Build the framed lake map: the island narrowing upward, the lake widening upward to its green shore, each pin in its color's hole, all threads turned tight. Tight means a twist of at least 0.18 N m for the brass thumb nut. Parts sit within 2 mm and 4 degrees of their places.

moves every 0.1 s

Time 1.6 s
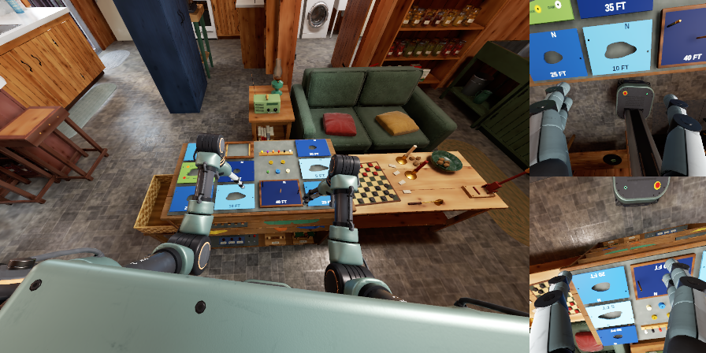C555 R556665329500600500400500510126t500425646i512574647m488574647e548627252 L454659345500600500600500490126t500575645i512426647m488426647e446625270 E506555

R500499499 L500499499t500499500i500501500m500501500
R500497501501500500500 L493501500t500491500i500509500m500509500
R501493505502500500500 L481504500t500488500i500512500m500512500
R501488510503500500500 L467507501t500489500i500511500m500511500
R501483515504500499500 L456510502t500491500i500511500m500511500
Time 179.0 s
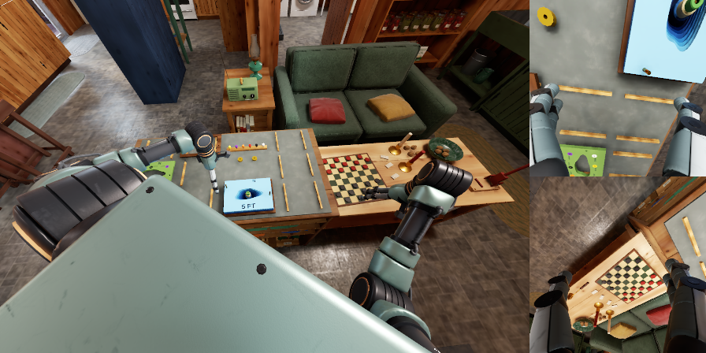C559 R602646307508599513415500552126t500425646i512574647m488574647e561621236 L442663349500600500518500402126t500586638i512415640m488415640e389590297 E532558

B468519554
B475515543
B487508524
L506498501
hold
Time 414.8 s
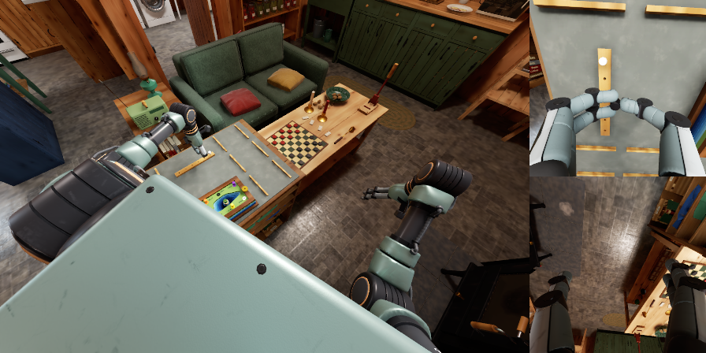C559 R603646307508599513415500552126t500425646i512574647m488574647e560621238 L421667379499600501565501424002t500511630i512492630m488491631e399597305 E532558

L523494451
L525498447
L525498448i500502499m500503499
L525498448
L524498448
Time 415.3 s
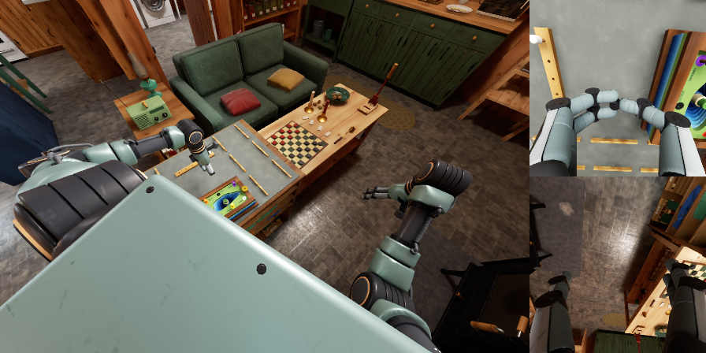C558 R603646307508599513415500552126t500425646i512574647m488574647e560621238 L434667353499600501565501424001t500510629i512492630m488492630e384584297 E532558

L523498450
L522498454
L520498459
L515499466
L510501477
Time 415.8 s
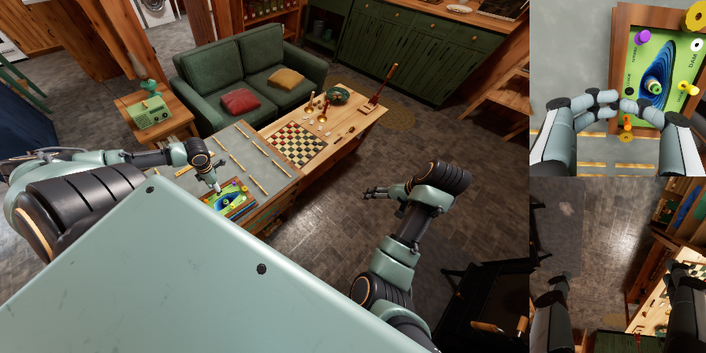C558 R603646307508599513415500552126t500425646i512574647m488574647e560621238 L443666333500600501565501424001t500510629i512493630m488492630e380580293 E532558

L506503486
L504502493
hold
hold
hold
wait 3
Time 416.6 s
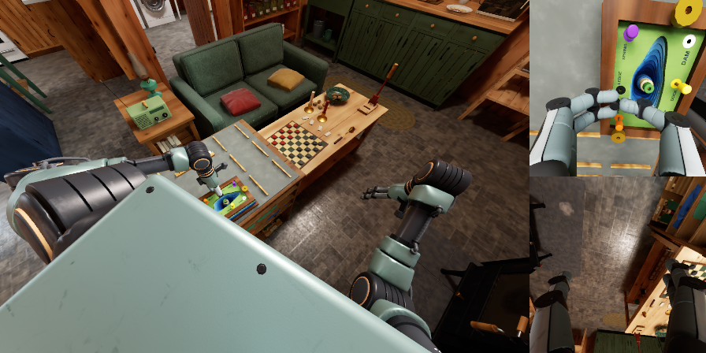C558 R603646307508599513415500552126t500425646i512574647m488574647e560621238 L445667331500600500565500424001t500510629i512493630m488492630e381585290 E532558

hold
L501501497
L503502495
L503503496
L502503497
L500504498
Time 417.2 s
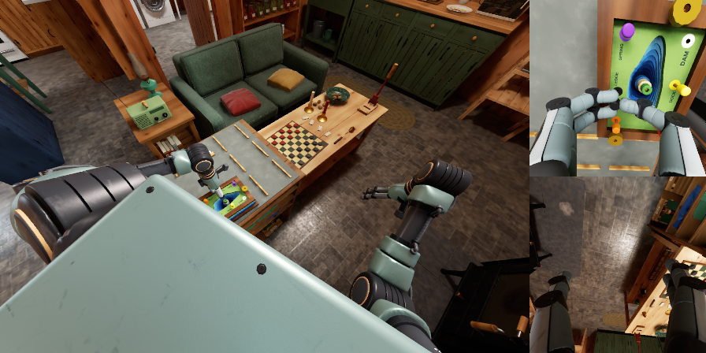C558 R603646307508599513415500552126t500425646i512574647m488574647e560621238 L446669330500600500565500424001t500510629i512493630m488492630e383589286 E532558

L500504499
L500503499
L500503499
hold
L500500499
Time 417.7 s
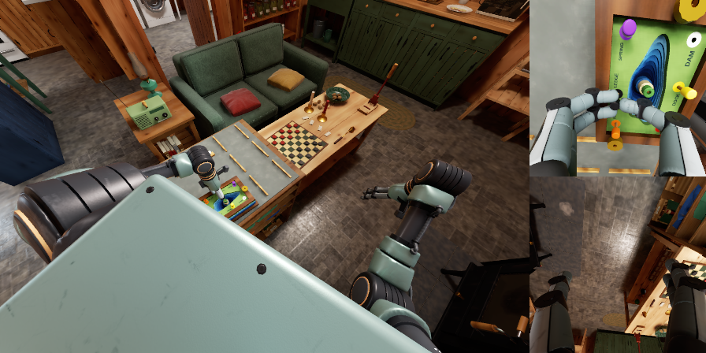C558 R603646307508599513415500552126t500425646i512574647m488574647e560621238 L445671330500600500565500424001t500510629i512493630m488492630e384592284 E532558

hold
hold
L501500498
L501501498
L501502498
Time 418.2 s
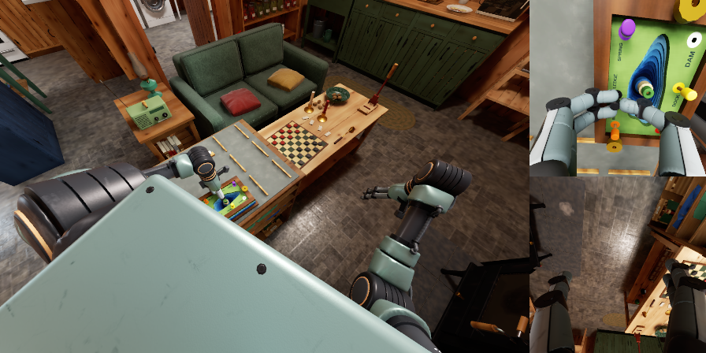C558 R603646307508599513415500552126t500425646i512574647m488574647e560621238 L446672330500600500565500424001t500510629i512493630m488492630e384594283 E532558

L501502498
Lt500499499i500500499m500500499
Lt500503500i500496500m500496500
Lt500505500i500493500m500493500
Lt500506501i500493501
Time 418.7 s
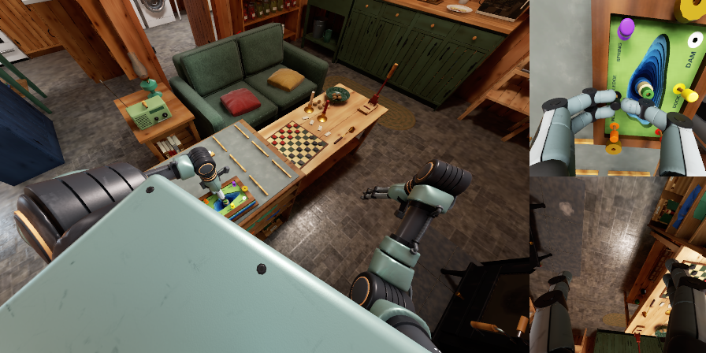C558 R603646307508599513415500552126t500425646i512574647m488574647e560621238 L446672330500600500565500424008t500513629i512488630m488488630e385595282 E532558

L500499499m500495501
Lt500502500m500498500
hold
hold
hold
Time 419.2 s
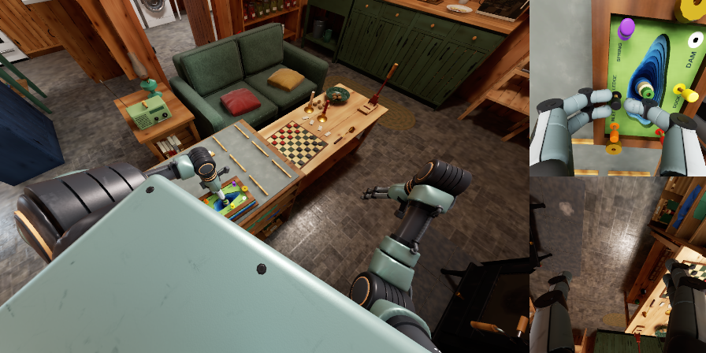C558 R603646307508599513415500552126t500425646i512574647m488574647e560621238 L446672330500600500565500424014t500516629i512485631m488485630e385595282 E532558

L500498499
L500491499
L499483500
L497481506
L494485516
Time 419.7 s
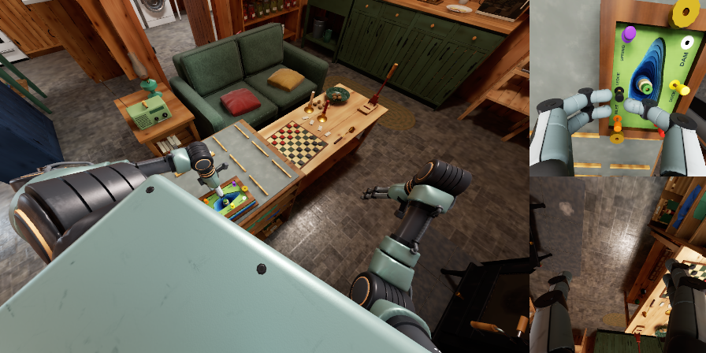C558 R603646307508599513415500552126t500425646i512574647m488574647e560621238 L445667332500600500565500424014t500516629i512485631m488485630e382587288 E532558

L489492532
L484497546
L482499554
L481499555
L480499556
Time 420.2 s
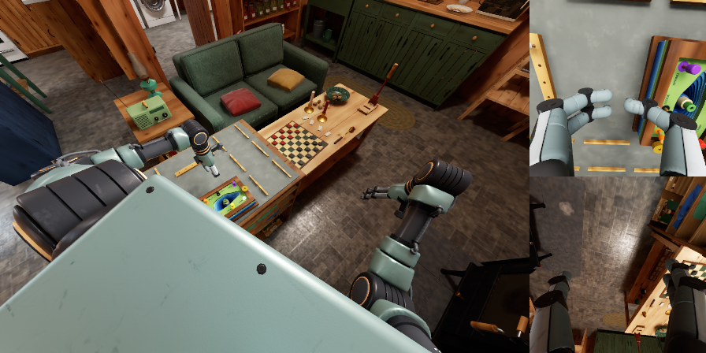C558 R603646307508599513415500552126t500425646i512574647m488574647e560621238 L436666357500600500565500424014t500516629i512485631m488485630e386589296 E532558

L481501554
L481505553
L481509553
L482514551
L485517545
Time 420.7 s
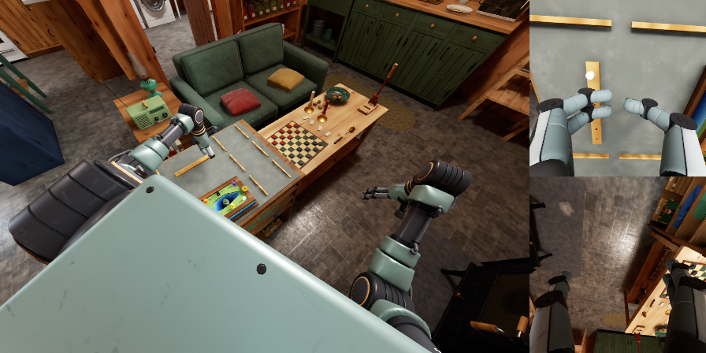C559 R603646307508599513415500552126t500425646i512574647m488574647e560621238 L427671384501600499565499424014t500516629i512485631m488485630e404601306 E532558

L488517536
L490515528
L493513515
L496512507
L499507501
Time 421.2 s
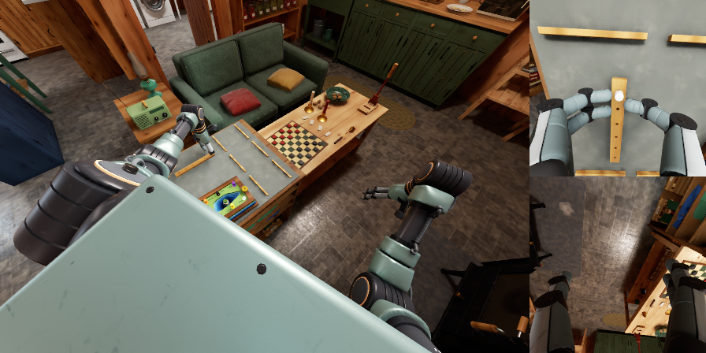C559 R603646307508599513415500552126t500425646i512574647m488574647e560621237 L423679394500600500565500424014t500516629i512485631m488485630e418602316 E532558

hold
hold
hold
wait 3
L500498498
hold
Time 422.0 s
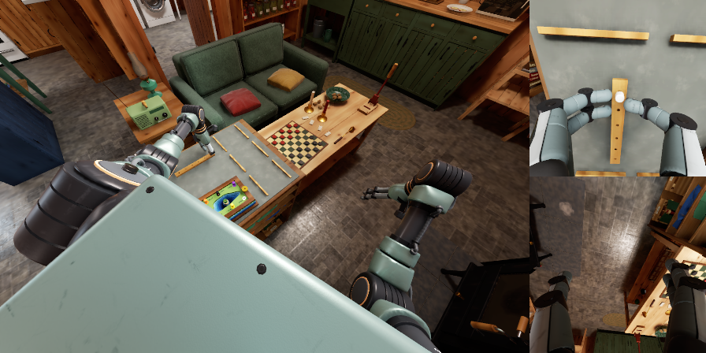C559 R603646307508599513415500552126t500425646i512574647m488574647e560621238 L423679394500600500565500424014t500516629i512485631m488485630e419602316 E532558

L500498498
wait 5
L502499497
L503500496
L502502496
L501503497
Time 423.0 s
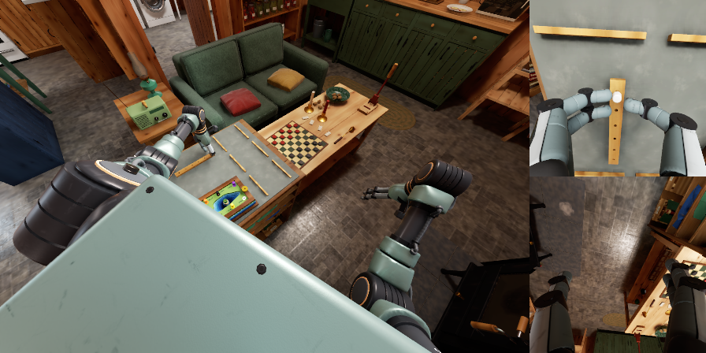C559 R603646307508599513415500552126t500425646i512574647m488574647e560621238 L423679393500600500565500424014t500516629i512485631m488485630e419603315 E532558

L501505498
L501507499
L500506499
L500504498
L500501499
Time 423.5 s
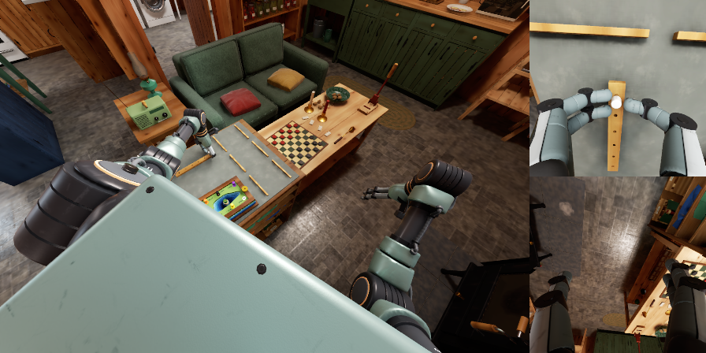C559 R603646307508599513415500552126t500425646i512574647m488574647e560621237 L423683393500600500565500424014t500516629i512485631m488485630e420604316 E532558

hold
hold
Lt500495500i500504500m500504500
Lt500494500i500505500
Li500505500m500504500
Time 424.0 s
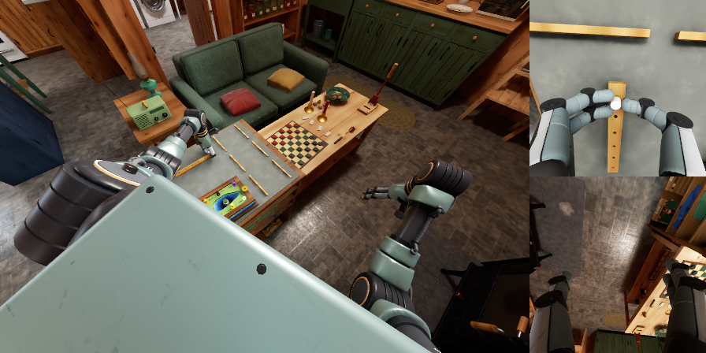C559 R603646307508599513415500552126t500425646i512574647m488574647e560621238 L424683393500600500565500424007t500512629i512488631m488488630e421604316 E532558

Lt500496500i500505500m500505500
Lt500497500i500505500
Lt500501500i500501500m500499500
Lt500500498i500501498m500500499
Lt500499498i500502498m500501499
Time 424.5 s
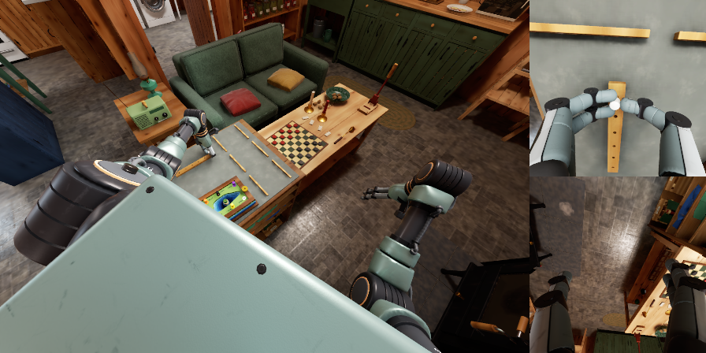C559 R603646307508599513415500552126t500425646i512574647m488574647e560621238 L423683393500600500565500424004t500511629i512491630m488489630e421604316 E532558

Li500501498
Li500502500
hold
hold
L500491498
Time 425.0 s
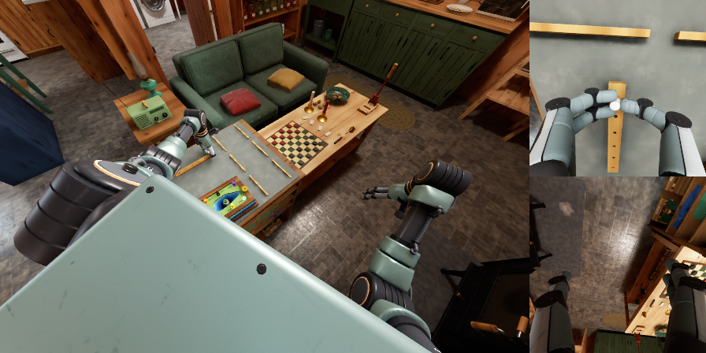C559 R603646307508599513415500552126t500425646i512574647m488574647e560621238 L424683393500600500565500424003t500511629i512492631m488490630e421604316 E532558

L500482498i500501499
L500469498
L501459497500499500500m500502499
L506456490500496500500t500498500
L514462480500493499500t500498499
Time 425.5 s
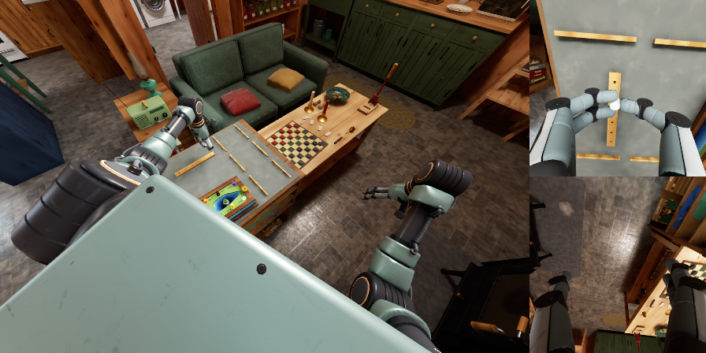C559 R603646307508599513415500552126t500425646i512574647m488574647e560621237 L425666391500600501567501426002t500510629i512492630m488490630e412601313 E532558

L524477466500489499500
L531491456499486500500t500497499i500502500m500502499
L535499451499484500500t500498499
L535499452500484499500
L535499452500483499500t500498499i500502499m500503499
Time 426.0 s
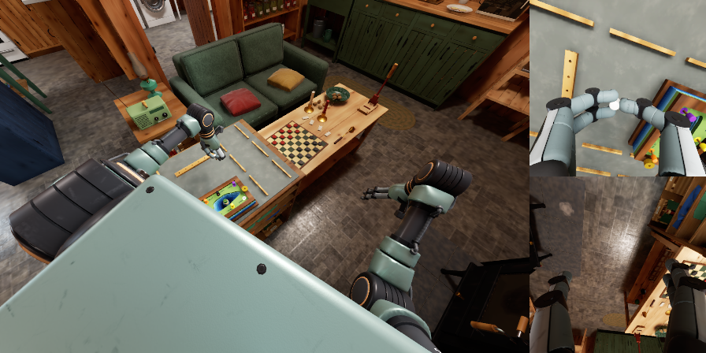C558 R603646307508599513415500552126t500425646i512574647m488574647e560621238 L441662369500600501584501445001t500510629i512493631m488490630e401601302 E532558

L534499452499483499500
L534499452499483500500
L535499451499483500500
L535499452500483500500
L534499453500484500500
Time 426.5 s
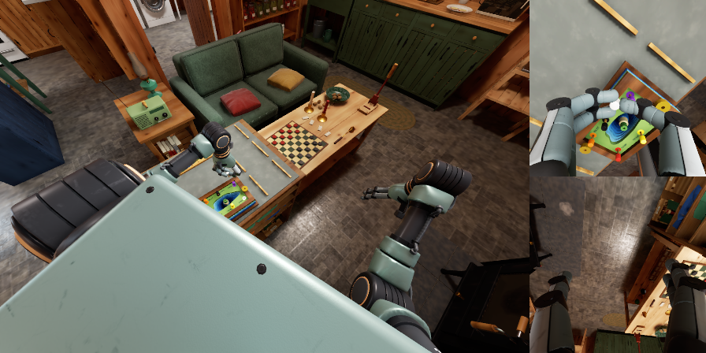C558 R603646307508599513415500552126t500425646i512574647m488574647e560621238 L459662346500600501596501472001t500510629i512493630m488491630e403611290 E532558

L534499453500487500500
L532499455499491500500
L527502462499495500500
L522505470
L512510483
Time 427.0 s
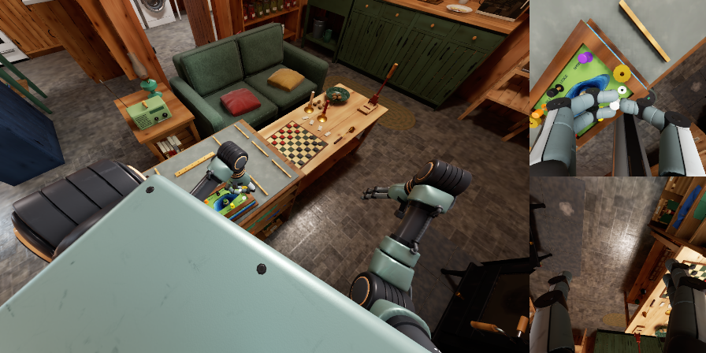C558 R603646307508599513415500552126t500425646i512574647m488574647e560621238 L473664327500600500599500484001t500510629i512493630m488491630e421626270 E532558

L504513493
L499510498
hold
hold
hold
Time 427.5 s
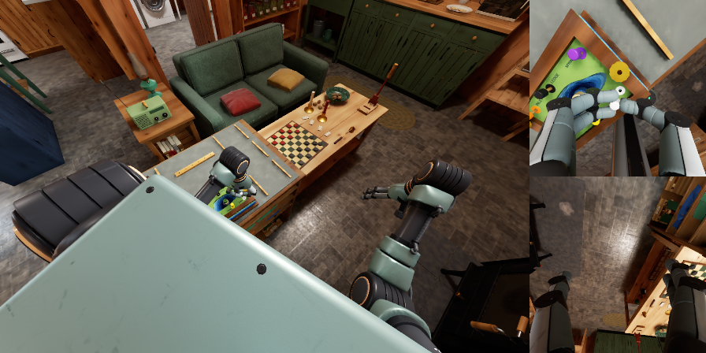C558 R603646307508599513415500552126t500425646i512574647m488574647e560621238 L473667326500600500599500484001t500510629i512493630m488491630e424627266 E532558

hold
hold
hold
hold
hold
R500499499
L500500500
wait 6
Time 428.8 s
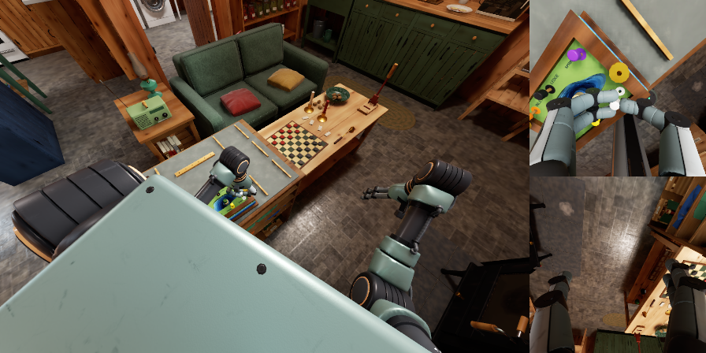C558 R603646307508599513415500552126t500425646i512574647m488574647e560621238 L473668327500600500599500483001t500510629i512493630m488491630e424627267 E532558

L502500499
L504502498
L504503498
L502504498
L501504499
